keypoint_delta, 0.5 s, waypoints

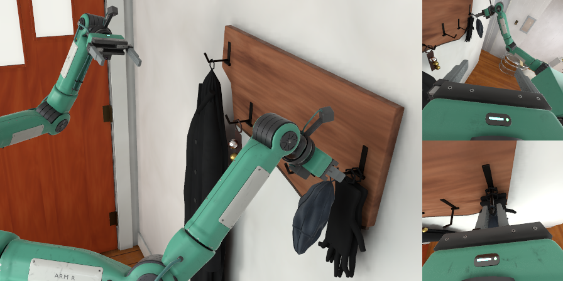R 290 533 949, 72 60 36, 45 0 -89, 20. L -250 442 1413, 53 29 -80, -79 -18 -59, 110. Camera 2087, 2 44 90, 100 -4 0

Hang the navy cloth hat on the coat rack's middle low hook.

R480446497495515484488515495 L500500501499500499499500499
